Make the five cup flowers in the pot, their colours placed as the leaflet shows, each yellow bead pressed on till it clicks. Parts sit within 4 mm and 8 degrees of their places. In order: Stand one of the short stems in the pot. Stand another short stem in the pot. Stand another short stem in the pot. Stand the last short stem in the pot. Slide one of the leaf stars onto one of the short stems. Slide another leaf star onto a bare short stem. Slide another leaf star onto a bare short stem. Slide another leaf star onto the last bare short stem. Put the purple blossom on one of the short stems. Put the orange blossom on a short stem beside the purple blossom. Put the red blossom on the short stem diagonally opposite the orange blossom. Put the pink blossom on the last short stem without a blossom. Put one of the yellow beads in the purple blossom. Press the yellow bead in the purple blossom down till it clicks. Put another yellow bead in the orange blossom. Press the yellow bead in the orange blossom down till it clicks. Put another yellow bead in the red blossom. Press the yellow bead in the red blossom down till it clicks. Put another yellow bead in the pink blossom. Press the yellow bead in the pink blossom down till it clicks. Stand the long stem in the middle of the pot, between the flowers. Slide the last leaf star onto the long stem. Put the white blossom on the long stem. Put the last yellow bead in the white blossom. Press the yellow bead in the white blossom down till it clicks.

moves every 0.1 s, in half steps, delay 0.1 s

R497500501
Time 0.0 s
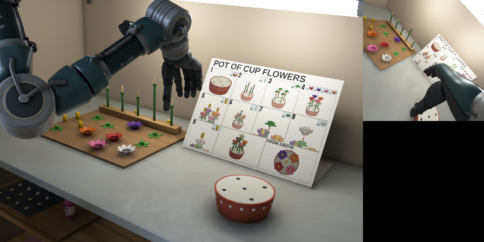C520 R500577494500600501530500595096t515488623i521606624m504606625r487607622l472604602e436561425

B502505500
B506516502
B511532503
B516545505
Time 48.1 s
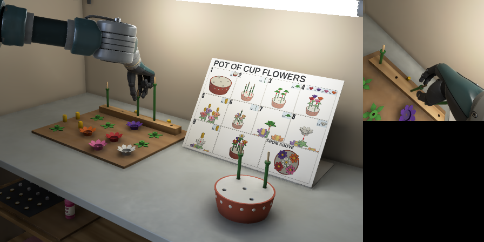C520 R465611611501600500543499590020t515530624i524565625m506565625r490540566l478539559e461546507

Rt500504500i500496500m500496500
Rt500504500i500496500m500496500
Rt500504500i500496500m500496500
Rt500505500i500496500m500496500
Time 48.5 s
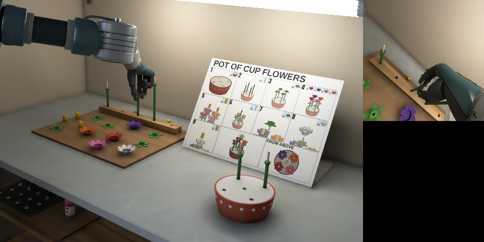C520 R465611611501600500543499590011t515535625i524561625m506560625r490540566l478539559e461546507

Rt500505500i500495500m500496500
Rt500502499i499499500m500499500
Rt500506498i499498499m500499499r500500499
Rt501511496i498496498m500497498r500500497l501500497
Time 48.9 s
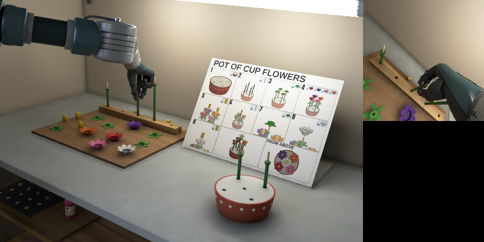C520 R465610611501600500543499590008t515536625i524559626m506558626r490540566l478539559e461546507

Rt501512496i499495498m500496498
Rt501512496i499494498m500494498r500500497
Rr500500497l501501498
Rl501501498
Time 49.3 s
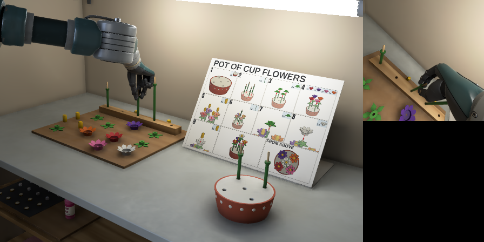C520 R465611611501600500543499590006t515538624i524559625m507558625r490540563l479539556e461546507

Rr500500497l500501498
R496496499
R496488499r500500497l500500498
R496478499
R499466497r499501498l500501498
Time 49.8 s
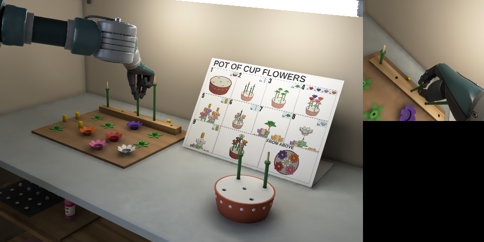C520 R465610611501600500543499590006t515538624i524559625m507558625r491540559l479540554e461546507

R498458493
R503452475
R505452451r500501499l500501499
R512462421
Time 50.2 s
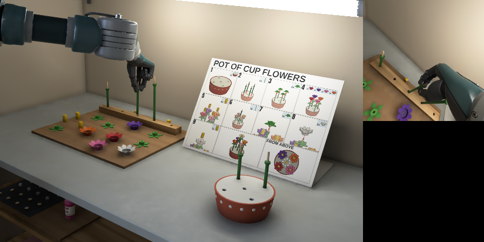C520 R465601608501600500543499590006t515538624i524559625m507558625r490541557l478541552e463542501

R516474399502502501500
R522484389m499495497r500502499
R525488388
R528490391
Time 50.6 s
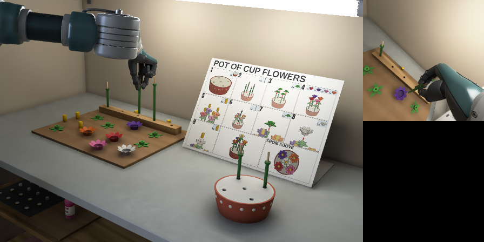C520 R470596588501600501544498590006t515538624i524559625m506557625r490542556l478542551e466537479

R529492391
R532494390500502500500
R534494391
R538494392499502502500e471472406
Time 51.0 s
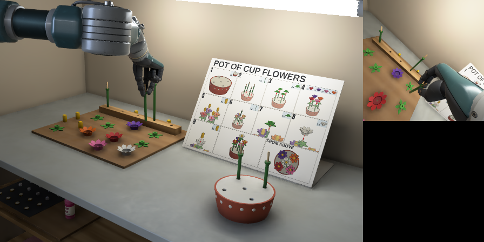C520 R477595565501600502545498589005t515538624i524559625m506557624r490543556l478542551e462530458

R540492393499502502500
R541492394
R543494394500502500500
R545494395
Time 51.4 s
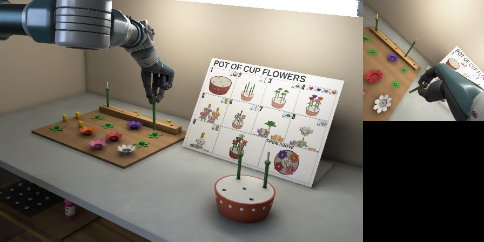C520 R486593543501600502546498589005t515538624i524559625m506557624r490543556l478542551e454524440

R546494398500502500500e457484437
R548492398
R550492399500502500500
R552494400
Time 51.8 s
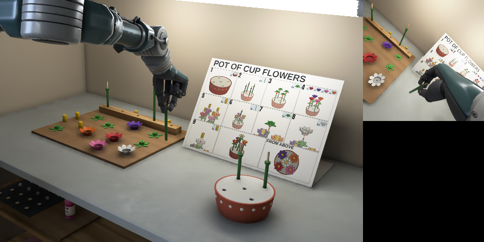C520 R495592524501600502547498588005t515538624i524559625m506557624r490543556l478542551e447522431

R553494402500502500500t502510497i498493498m500496499
R555494403
R557494404
R561494405500502500500
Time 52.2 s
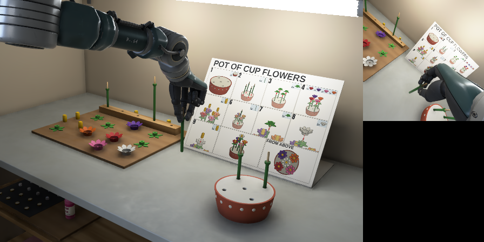C520 R508591501501600502549498587006t515538624i524559626m506557625r490543556l478542551e439525421

R564496408
R565498411
R563502417500500500500
R555510431
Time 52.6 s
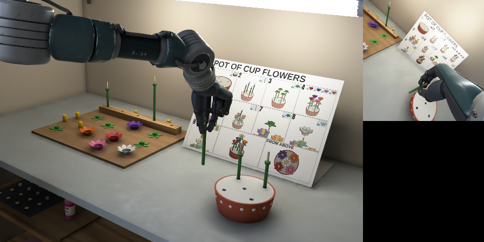C520 R520590483501600503550497587006t515538624i524559626m506557625r490543556l478542551e439529421

R545518448
R526520469
R512518485
R501510496
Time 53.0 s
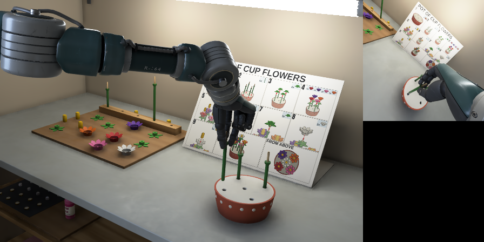C520 R530594471500600503550497587006t515538624i524559626m506557625r490543556l478542551e442534424

hold
R497500503
hold
Rt500510496
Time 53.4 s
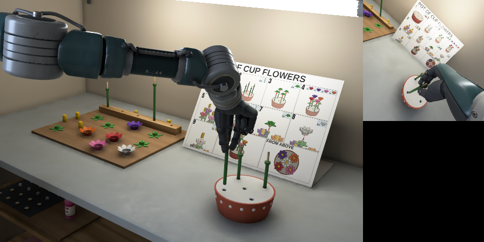C520 R530595471500600503550497587006t515538624i524559626m506557625r490543556l478542551e442535424

hold
hold
R499500504
hold
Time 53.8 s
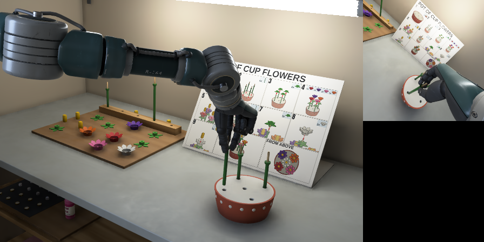C520 R530595471501600503550498587005t515537624i524559626m506557625r490543556l478542551e442535424

hold
R497498503
R497498503502500501500
R497500501
R497506501504500500500
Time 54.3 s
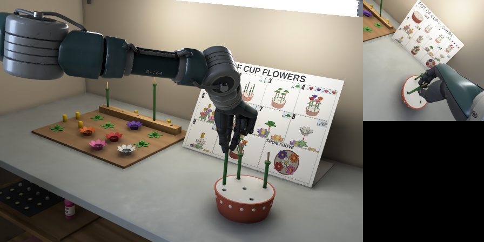C520 R530595471500600503550497587005t515537624i524559626m506557625r490543556l478542551e443535425

R497508501507500498500
R498510499507500498500
R498510499505500498500
R497510501
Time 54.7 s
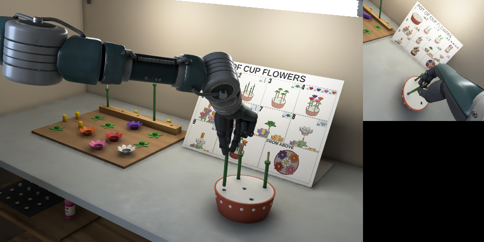C520 R531597471501600507550493586005t515537624i524559626m506557625r490543556l478542551e442537424

R497510501
R497510503
R497512501
R497510501
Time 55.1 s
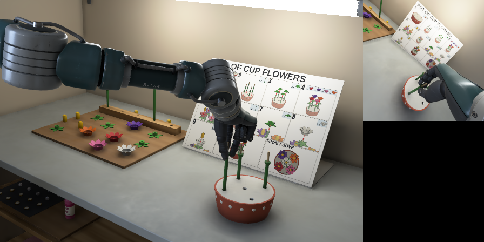C520 R531600471502600508550492586005t515537624i524559626m506557625r490543556l478542551e442539424

R497510501
R497510503
R497510503
R497510503
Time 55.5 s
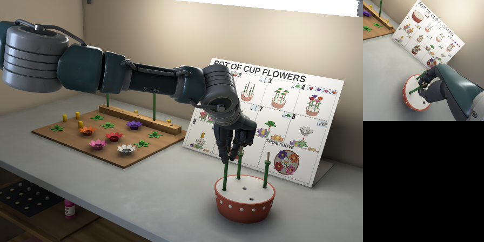C520 R531602471502600508550492586005t515537624i524559626m506557625r490543556l478542551e442540425

R497510501
R497512501
R497510503t501509497i499493497
R497508503
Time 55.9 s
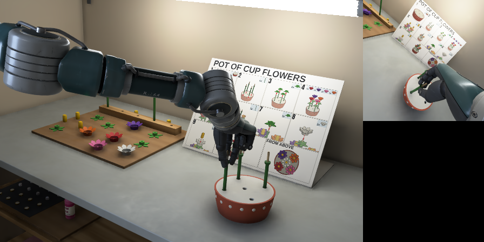C520 R531605471502600508550492586005t515537624i524559626m506557625r490543556l478542551e442541425

R497506503
hold
R497500501
hold
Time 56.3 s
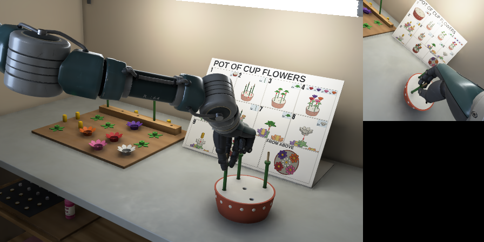C520 R531606471502600508550492586005t514537624i524558625m506557625r490543556l478542551e442542425

hold
Rt501505499i499497499m500498499
Rt500499500i500500501m500499500
Ri500501500m500501500
Rt500499500i500502500m500502500
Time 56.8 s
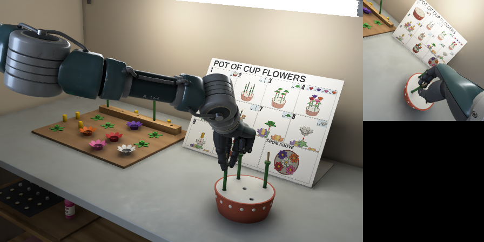C520 R531606471502600508550492586007t515536624i524559626m506557625r490543556l478542551e442542425

Rt500498500i500502499m500503500
Rt500497500i500503500m500503500
Rt500492500i500507500m500508500r500499504l500498502
Ri500506500l500499502
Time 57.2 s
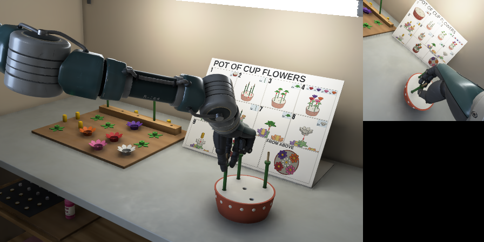C520 R531606471502600508550492586012t514534624i524561625m506560625r490543556l478542551e443542425

Rr500498507l501498506
Rt501498500r500500504l500500504
R497494501r500501503l500499502
R497484503r500500502l500500502
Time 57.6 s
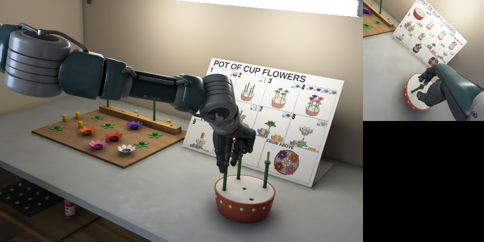C520 R531606471502600508550492586025t515527624i524567625m506567625r490541563l478540556e442542425

R497470503
R497458501
R492448510t500499500m500501500r500499501l500500502
R483442523r500499501
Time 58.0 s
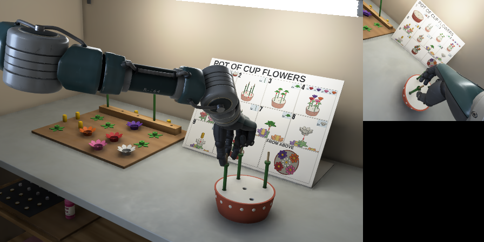C520 R531600471502600508550492586025t515527624i524567625m506567625r490541564l478540558e442538424

R469448548499502502500r500499501
R455462575r500500501l501499501
R444476592500502500500
R440488599498504499500
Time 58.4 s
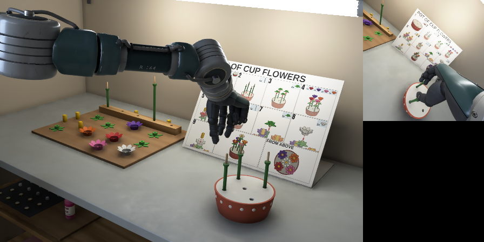C520 R524590483501600508551493586026t515526624i524567625m506568625r490540566l479539560e439532421

R440496599
R439500601499502502500
R440502599500504500500
R440502599498504499500
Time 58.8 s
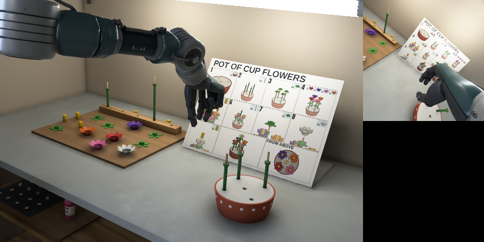C520 R512590503501600507553494585026t515526624i524567625m506568625r490541566l479539560e442524424

R440502599498504499500
R440502599499504502500
R440504599499506502500e536504545
R440502599
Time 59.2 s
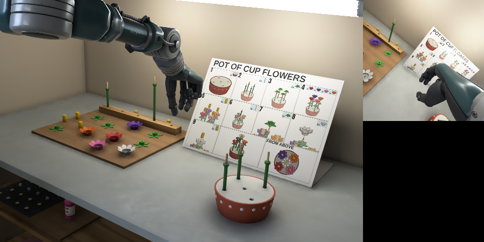C520 R500590523501600506555495583026t515526624i524567625m506568625r490541566l479539560e448519432

R441502597498506499500
R441502597
R440502599500506500500
R441502597500506500500
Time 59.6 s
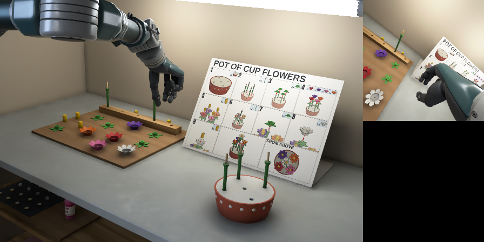C520 R488591544501600504557496582026t515526624i524567625m506568625r490541566l479539560e456524445

R441502597498506499500
R439502597497504501500
R439502597497504501500
R441502596500504500500
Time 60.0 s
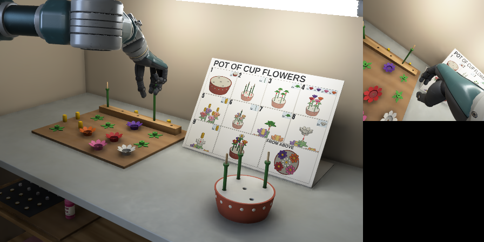C520 R477592562501600503560497580026t515526624i524567625m506568625r490541566l479539560e462530458

R441502596500504500500
R439502595498504499500
R439502597498504499500
R439502597498504499500e493526611
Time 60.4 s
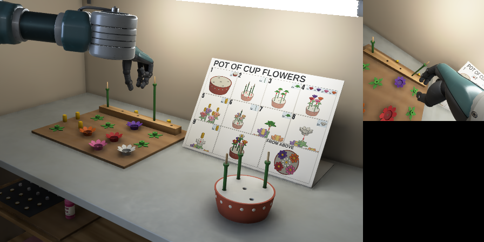C520 R463593585500600502563499578026t515526624i524567625m506568625r490541566l479539560e465540486

R439502595500504500500e486520608
R439500595500504500500e478520607
R439504595500504500500e469520608
R441504596500504500500e462514608
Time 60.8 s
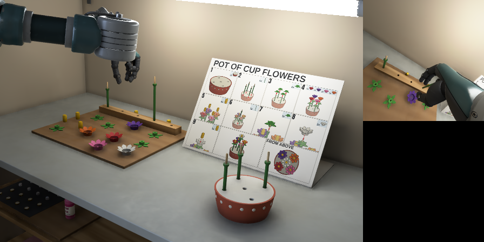C520 R451593605500600501565500576026t515526624i524567625m506568625r490541566l479539560e461544509

R442506594
R441508591500502500500
R446514582
R455520569501502498500
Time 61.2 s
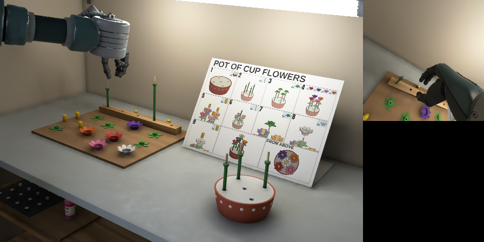C520 R441595623499600500567500575026t515526624i524567625m506568625r490541566l479539560e454546525

R470524546
R481522523
R493516506500500500500
hold
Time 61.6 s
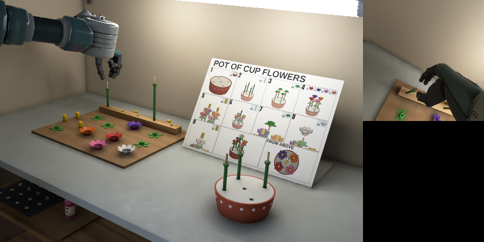C520 R434600634500600500567500574026t515526624i524567625m506568625r490541566l479539560e446549536

R496500499
hold
hold
hold
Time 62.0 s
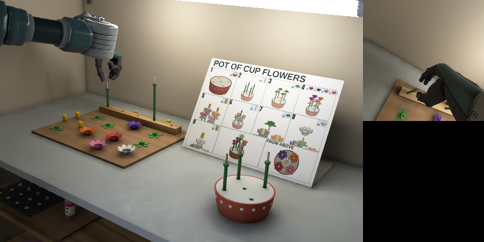C520 R434600634500600500567500574026t515526624i524567625m506568625r490541566l479539560e445549536

hold
R498498495
hold
hold
hold
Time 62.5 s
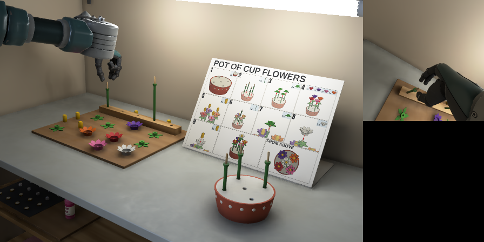C520 R434600633500600500567500574026t515526624i524567625m506568625r490541566l479539560e446549535

R496512499
R496526499501500498500
R496540499
R496542499501500498500
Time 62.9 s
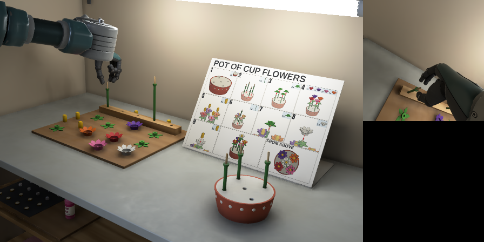C520 R434605633501600500567500574026t515526624i524567625m506568625r490541566l479539560e445552535

R497532497e496510500
R499520497e497502501
hold
hold
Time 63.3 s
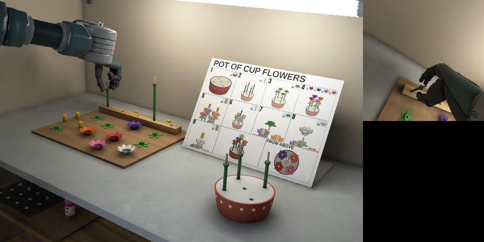C520 R434610633501600500567499574026t515526624i524567625m506568625r490541566l479539560e445553535

hold
Rt500504500i500496500m500496500
hold
Rt500504500m500496500
Rt500504500i500496500m500496500
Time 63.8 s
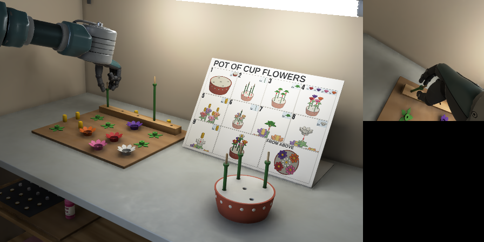C520 R434610633501600500567499574020t515529624i524564625m506564625r490541566l479539560e445553535

Ri500496500m500496500
Rt500503500i500496500m500496500
Rt500504500i500496500m500496500
Ri500496500m500496500
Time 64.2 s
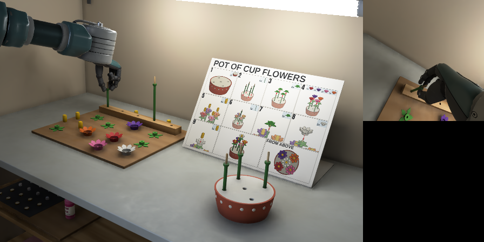C520 R434610633501600500567499574011t515534624i524559625m506559625r490541566l479539560e445553535

Rt500504500i500496500m500496500
Rt500499500i499495500m501500500
Rt500503499i499499499m500499499
Rt500507498i499498499m500497499r500500499l500501498
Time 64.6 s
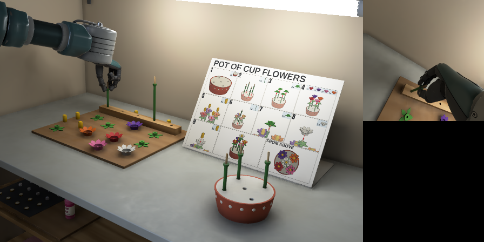C520 R434610633501600500567499574008t515534625i524556626m506558625r490541566l479539560e445553535

Rt501512496m500496498r500500497l501500497
Rt501509497
Rt501508498i499496499m500496498r500500497l501500497
Rm499495498r500500497
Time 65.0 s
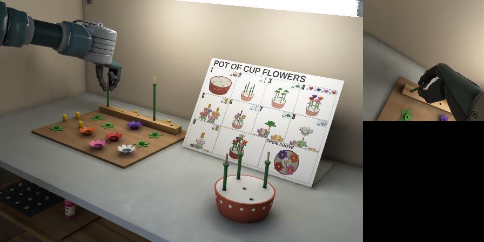C520 R434610633501600500567499574006t516536624i524557625m507558625r490540563l479539557e445553535

Rt500507498l500500497
Rr500500497l500500498
Rt500508497l500500498
R496494499r500501497l500501498
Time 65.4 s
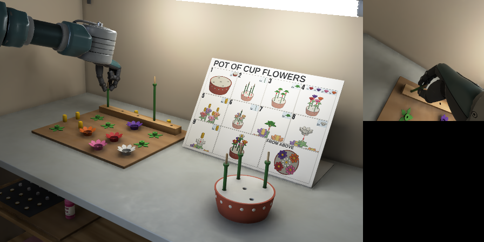C520 R434610633501600500567499574006t515536624i524556625m506557625r491540560l479539554e445553535

R496486499t501509497l500501498
R496472499r499501498
R499460497i499496498m500495498r499501498l500501499
R505452487l500501499
